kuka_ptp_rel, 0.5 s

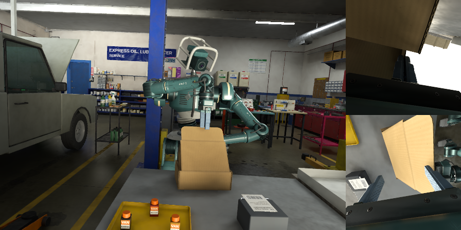R joints 93 7 -80 73 86 -98 -28, 513 18 1074, 9 1 -100, -99 -8 -9, 93. L joints 42 36 -93 115 -43 -89 101, 470 122 919, 99 9 -12, -9 100 -2, 2. Torso joints 431. Base. Camera 1568 -148 1243, -99 2 -12, 1 100 5

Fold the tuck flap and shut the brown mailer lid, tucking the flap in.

R: PTP_REL {A1 -0.18, A2 -0.15, A3 -0.06, A4 -0.27, A5 -0.18, A6 0.14, A7 -0.23}
L: GRIP(4.4)
